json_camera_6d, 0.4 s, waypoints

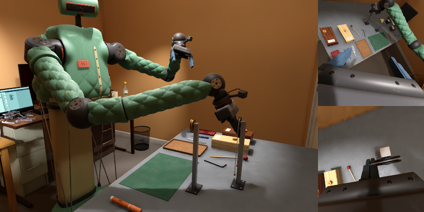R 304 103 800, 49 87 -1, -49 26 -83, 1. L 140 -251 1251, 6 82 -57, -91 -19 -37, 110. Camera 467, 0 -98 -22
{"right": {"position": [0.304, 0.103, 0.800], "rotation": [0.725, -0.411, -0.552, -0.487, 0.261, -0.833], "gripper": 0.001}, "left": {"position": [0.140, -0.251, 1.251], "rotation": [0.408, -0.540, -0.736, -0.911, -0.190, -0.365], "gripper": 0.110}}

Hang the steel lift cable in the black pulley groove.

{"right": {"position": [0.303, 0.103, 0.799], "rotation": [0.723, -0.413, -0.553, -0.488, 0.261, -0.833], "gripper": 0.015}, "left": {"position": [0.140, -0.251, 1.251], "rotation": [0.406, -0.541, -0.737, -0.912, -0.189, -0.365], "gripper": 0.110}}
